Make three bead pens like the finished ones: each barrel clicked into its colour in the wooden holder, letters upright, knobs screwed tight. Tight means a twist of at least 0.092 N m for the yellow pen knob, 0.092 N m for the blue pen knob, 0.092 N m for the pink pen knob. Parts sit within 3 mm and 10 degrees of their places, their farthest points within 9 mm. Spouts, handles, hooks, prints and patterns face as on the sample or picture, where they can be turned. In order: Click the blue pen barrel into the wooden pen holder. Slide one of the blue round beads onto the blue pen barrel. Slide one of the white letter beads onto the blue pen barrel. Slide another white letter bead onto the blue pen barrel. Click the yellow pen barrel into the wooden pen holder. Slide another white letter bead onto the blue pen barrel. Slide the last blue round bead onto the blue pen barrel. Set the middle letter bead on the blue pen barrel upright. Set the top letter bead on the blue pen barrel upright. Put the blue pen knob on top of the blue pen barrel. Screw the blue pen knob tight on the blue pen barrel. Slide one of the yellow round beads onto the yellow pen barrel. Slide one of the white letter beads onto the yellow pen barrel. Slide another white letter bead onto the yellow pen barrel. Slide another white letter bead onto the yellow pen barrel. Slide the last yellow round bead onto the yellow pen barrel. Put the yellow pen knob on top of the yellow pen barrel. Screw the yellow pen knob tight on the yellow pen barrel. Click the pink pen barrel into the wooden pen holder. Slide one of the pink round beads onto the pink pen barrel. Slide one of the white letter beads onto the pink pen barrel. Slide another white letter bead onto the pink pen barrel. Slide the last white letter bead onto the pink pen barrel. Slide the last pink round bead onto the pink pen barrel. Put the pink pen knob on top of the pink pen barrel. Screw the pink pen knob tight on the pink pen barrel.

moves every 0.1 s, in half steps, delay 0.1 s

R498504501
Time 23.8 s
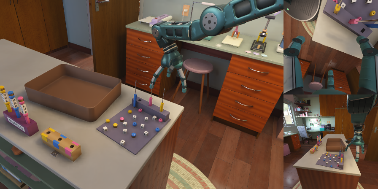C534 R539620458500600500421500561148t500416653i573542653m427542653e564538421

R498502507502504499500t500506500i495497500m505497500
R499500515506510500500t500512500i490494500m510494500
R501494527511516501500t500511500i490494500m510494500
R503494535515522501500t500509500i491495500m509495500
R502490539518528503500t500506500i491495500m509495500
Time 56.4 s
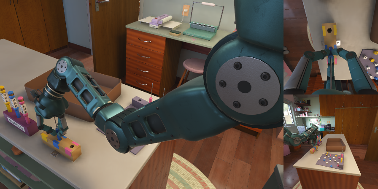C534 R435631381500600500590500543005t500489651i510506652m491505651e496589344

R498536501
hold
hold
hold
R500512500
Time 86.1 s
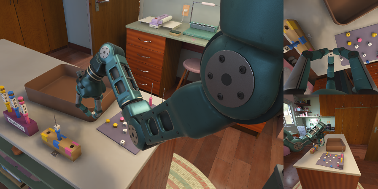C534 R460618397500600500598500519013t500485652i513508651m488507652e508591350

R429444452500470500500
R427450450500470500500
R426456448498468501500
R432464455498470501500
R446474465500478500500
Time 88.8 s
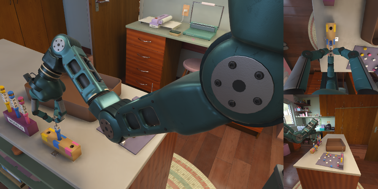C534 R435615381500600500587500550013t500485652i513508652m488507652e493585347

R500522500i495496497
R499512498i495496497
Ri495496497
Ri496496498
Ri496496498
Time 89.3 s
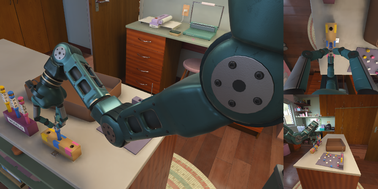C534 R435619381500600500587500550013t500485652i513508651m488507652e494586346

Ri496496498
Ri495495497
Ri496496498m505497497
Rt500502499i498498499m503498498
Rt500499500i501500500m499500500
hold
Rt500498500i502501500m499501500
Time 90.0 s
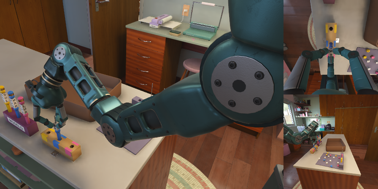C534 R435619381500600500587500550017t500483652i515509652m487507652e494586346

Rt500498500i502501500m498501500
Rt500497500i503502500m497502500
Rt500496500i504502500m494504500
Rt500496500
hold
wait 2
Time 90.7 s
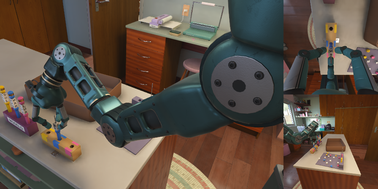C534 R435619381500600500587500550028t500477652i519511652m481511652e494586346

hold
R500488500
R500466500
R500444500
R500432500
R505440503499504498500
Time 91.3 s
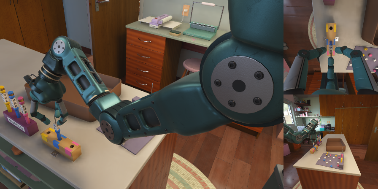C534 R435612381500600501587500550028t500477652i519511652m481511652e493584347

R513458508499508498500
R531478517498516501500
R549486526498526501500
R563494532500532500500
R569496536500536500500
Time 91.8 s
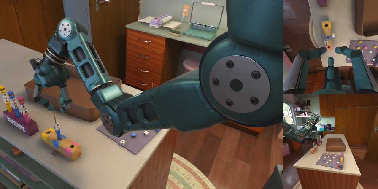C534 R443601385500600500593500537028t500477652i519511652m481511652e496584351

R571500538500538500500
R571500536499538498500
R569502536499536498500
R569502538499536498500
R569502538500538500500
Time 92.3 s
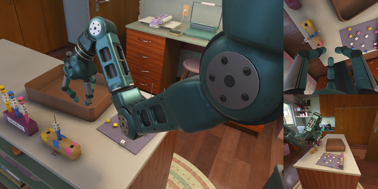C534 R461601395500600500600500504028t500477652i519511652m481511652e506588353

R569504536502538499500
R569504536502536499500
R569504536500536500500
R571504536499538498500
R571506536499538498500
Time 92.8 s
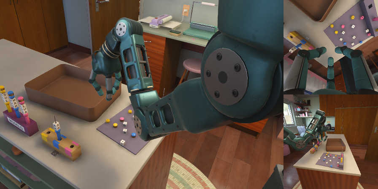C534 R480601404499600500595501470028t500477652i519511652m481511652e516590355

R569506536502538499500
R569504538502536499500
R569504538500536500500
R569506536500538500500
R569506536500538500500
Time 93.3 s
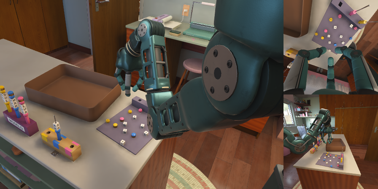C534 R499602414499600500580500439028t500477652i519511652m481511652e524591357

R569506536499536498500
R569506538501536497500
R569506536502538499500
R571506536500538500500
R571506536500536500500
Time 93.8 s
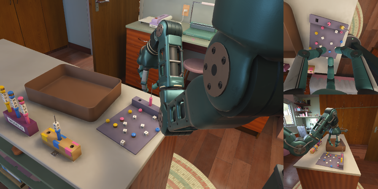C534 R515603422500600500557500418028t500477652i519511652m481511652e530590359

R561506532501532497500
R549506526501528497500
R533504517502518499500
R520504510500510500500
R508502504500504500500
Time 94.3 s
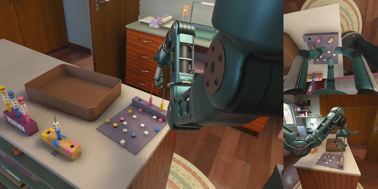C534 R530604430500600500533500406028t500477652i519511652m481511652e536588361

hold
R500502500
hold
hold
R500506500
R500522500
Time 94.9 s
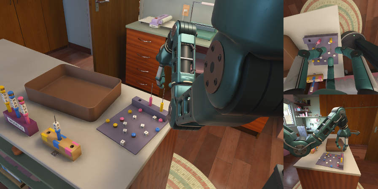C534 R531604431500600500532500405028t500477652i519511652m481511652e536588361

R499542498
R499562498
R500576500
R500582500
R500578500
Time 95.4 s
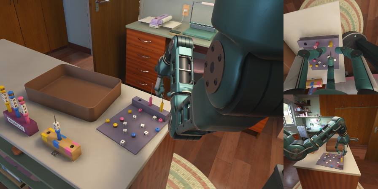C534 R531618430500600500532500405028t500477652i519511652m481511652e536592356

R500562500
R500544500
R500530500
R500518500
hold
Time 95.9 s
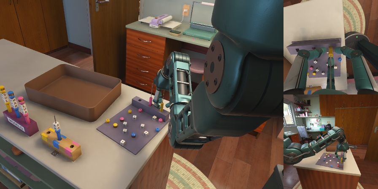C534 R531630430500600500532500405028t500477652i519511652m481511652e536595351

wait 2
Rt500504500i497498500m504498500
hold
Rt500504500m504498500
Rt500504500i497498500m504498500
Rt500504500i497498500m504498500
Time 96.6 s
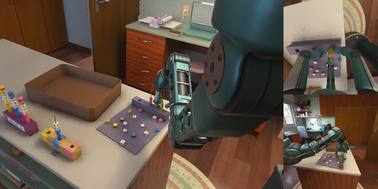C534 R531631430500600500532500405021t500481652i517510652m484509652e536596351

Rt500504500i497498500m504498500
Rt500504500i497498500m504498500
Rt500504500i497498500m504498500
Rt500499500i497498500m501500500
Rt500501500i499500500m502499499
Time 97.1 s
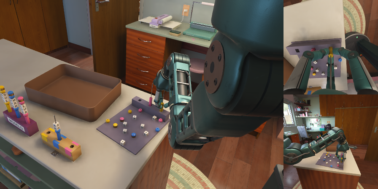C534 R531631430500600500532500405012t500486653i513507652m488507653e536596351

Rt500505498i496498498m506497497
Rt500507497i494497497m508495496
R500500500
R500494500t500506497i494496497
R500486500
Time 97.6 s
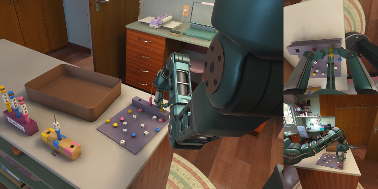C534 R531631430500600500532500405010t500487652i512507652m489506653e536595351

R500478500
R500476500
R500476500t500505498i495497497
R500482500t500506498i494496497
R500488500
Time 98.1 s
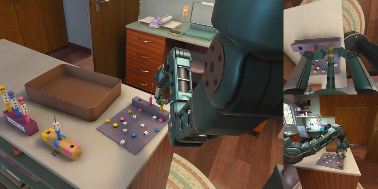C534 R531625431500600500532500405010t500487652i512507652m489506653e536594353

Rt500506497m507495496
R500500500
hold
hold
hold
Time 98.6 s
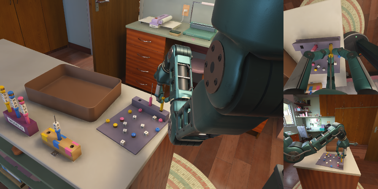C534 R531624431500600500532500405009t500487652i511507652m489506653e536594353

hold
R500480500t500509496i490494494m512493493
R499458498t500514492i483490489m518489488
R495448497t500515492m519489488
R487456494500498500500t500512493i486492491m516490490
R461462485500490500500t500510495i489493493m513492492
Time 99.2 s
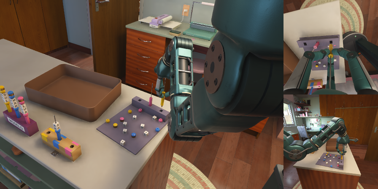C534 R530615430500600500532500405007t500488652i511506651m490506652e536592356

R435468475499480498500
R413472466499476498500m513492492
R403476460498472501500m513492492
R400482459498472501500
R398484460498472501500i488492493m513491492
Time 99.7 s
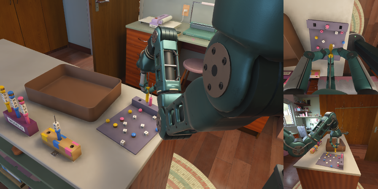C534 R511607423500600500550500413007t500488652i511506651m490506652e528592356

R398488460500472500500i489493493m512492492
R398488460501470502500m512492492
R398492460499470503500m512492492
R398494460498472501500
R396496460500472500500
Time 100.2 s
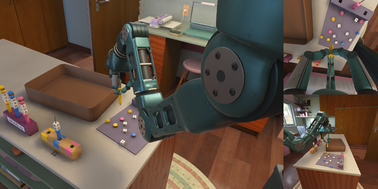C534 R481603411500600500572500431008t500488652i511506651m490506652e513590354

R396496460500470500500
R398500460501470502500
R398504460499472503500i489493494m512492493
R398508460498472501500
R398510460500472500500t500511495i488492493m513491492
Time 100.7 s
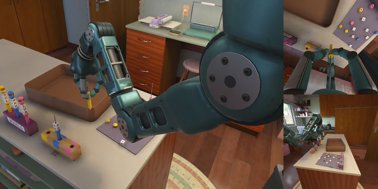C534 R454603401501600500588499453008t500488652i511506651m490506652e500587351

R398516460501472502500i488492493m513491492
R400524459501472502500t500512493i486491491m515490490
R403534462501472502500t500514492i484490490m517489489
R413544466501474502500i483490489m518488488
R435552475501482502500m518488488
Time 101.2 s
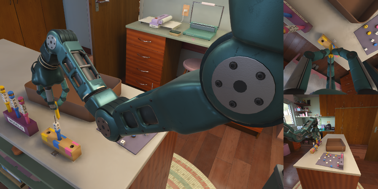C534 R428610391501600500597500476007t500488652i511506651m490506652e489582347

R461554483500488500500m518488488
R483540493m517488488
R496524499m517488488
Rt500510495i489493494m512492493
R500504500501500502500m512491493
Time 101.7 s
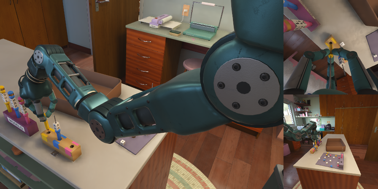C534 R422619389501600500598499481007t500488652i511506651m490506652e487582345

R500502500m512491493
Ri489493493m512491492
Ri489493493m512491492
Ri489493493m512491492
Ri489493493m512491492
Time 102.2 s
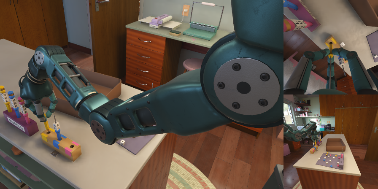C534 R422619389500600500598500481007t500488652i511506651m490506652e488582345

Ri489493493m512491492
R500502500500502500500i488492493m513491492
R500508500498508501500i488492493m513491492
R500514500498514501500i488492493m513491492
R500520500498520501500i488492493m513491492
R500520500498524501500i488492493m513491492
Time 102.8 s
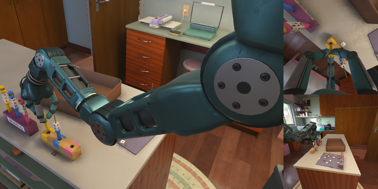C534 R423621389500600499596500472007t500488652i511506651m490506652e488583344

R500520500499518503500i488492493m513491492
R500518500501510502500i488492493m513491492
R500518500i488492493m513491492
R500518500i488492493m513491492
Ri488492493m513491492
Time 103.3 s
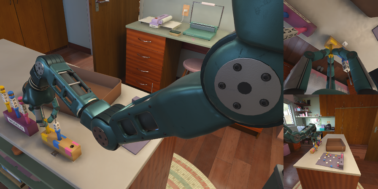C534 R423625389499600499593501464007t500488652i511506651m490506652e489585342

R500508500i488492493m513491492
Rt500512493i486491491m515489490
R500506500t500514493i484490490m517488489
R500508500t500518489i479487485m522486484
R500516500t500523486i474484480m527482478
R500526500t500524485i473484479m528482477
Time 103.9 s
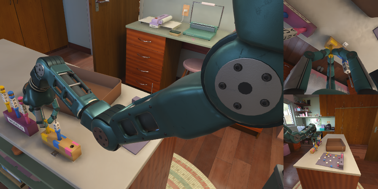C534 R422626389498600499593501464006t500489651i510506651m490506652e489585342

R502534499i473484479m528482477
R500534500i473484479m528482477
R502536499i473484479m528482477
R502542499
R502546499
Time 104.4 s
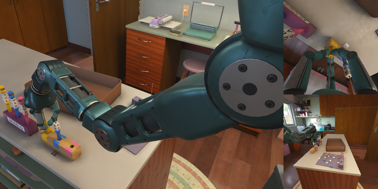C534 R422629389497600500593503464006t500489651i510506650m491505651e489585342

R502550499
R500532500
hold
hold
R502514499
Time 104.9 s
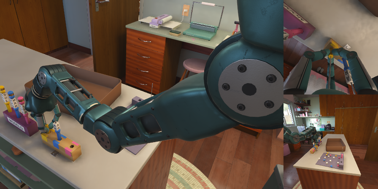C534 R422632389497600500593502464006t500489651i510506650m491505651e490586342

R502504499
R502500499
R502498499
Rt500521487i475486481m527485479
R500498500t500516491i480489487m521488485
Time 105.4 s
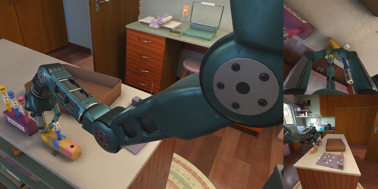C534 R422632389499600499593501464006t500489651i510506651m491505651e490586342

Rt500519489i478487484m524486482
Rt500521487i475485481m527485479
Rt500523485i472484478m529483476
R500498500
Rt500506495i489494492m513492490
Rt500490499i507504500m493504500
Rt500492497i510506502
Rt500491497i511507503m493504499
Rt500495501i513508504m492504500
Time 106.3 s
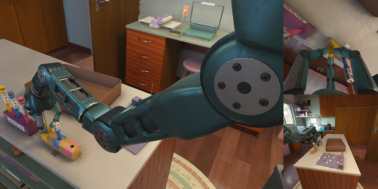C534 R422631389498600499593501464020t500481649i517510652m486508651e490586342

Rt500498503i513508503m495503501
Rt500500504i513508502m498501502
Ri513507501
Ri512507500
Ri512507499
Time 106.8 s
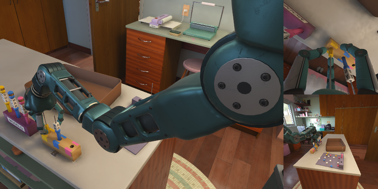C534 R422631389499600499593501464041t500478652i536521655m481511652e490586342

Ri512507499
Ri512507498
Ri512507498
R500498500i504503499
R500478500i504502499
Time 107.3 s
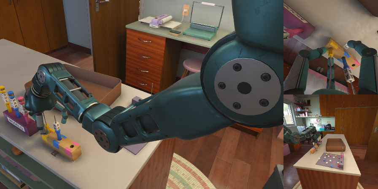C534 R422631389499600499593501464054t500478653i553531653m481511652e490586342

R500452500i503502499
R498422501
R501404502
R509406503
R524422509
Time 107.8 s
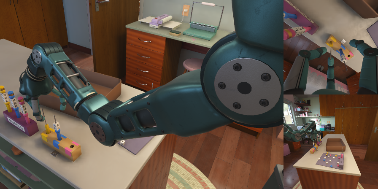C534 R423611389498600499593501464056t500478653i557533652m481511652e487582345

R553444520
R580466533499502498500
R599488539
R604502541
R606514541
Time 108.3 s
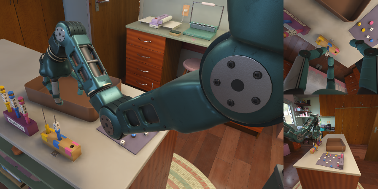C534 R444602397499600499593501463056t500478653i557533652m481511652e496584350

R604520540499502498500
R601524538
R601526538
R604530540
R602532540499502498500
